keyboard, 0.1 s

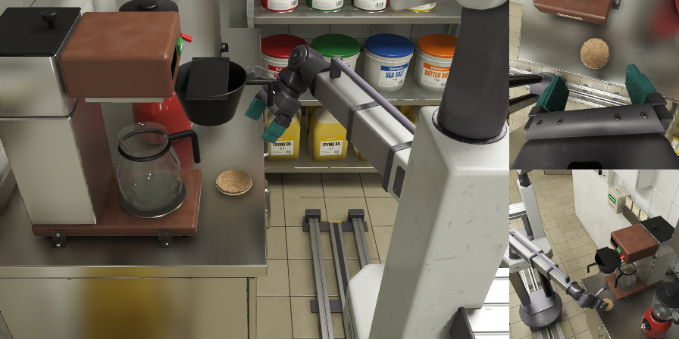R 17 766 1109, -55 80 -23, -38 0 92, 94. Camera 930, 0 63 77, 100 0 0

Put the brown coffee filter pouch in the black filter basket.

> f10
